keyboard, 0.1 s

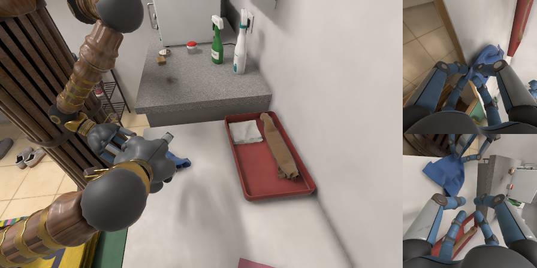R -150 422 323, -8 64 76, 66 -54 52, 34, tips 0 -27 179, 27 0 179, 0 27 179, -27 0 179. L -294 586 434, 74 64 -20, 62 -54 56, 24, tips 0 23 177, 20 0 176, 0 -21 176, -21 0 176. Base. Camera 1419, -4 74 68, 100 5 0

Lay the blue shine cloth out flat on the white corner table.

L> x24 thumb 0 -5 -3 index -6 0 -4 middle 0 7 -4 ring 7 0 -4
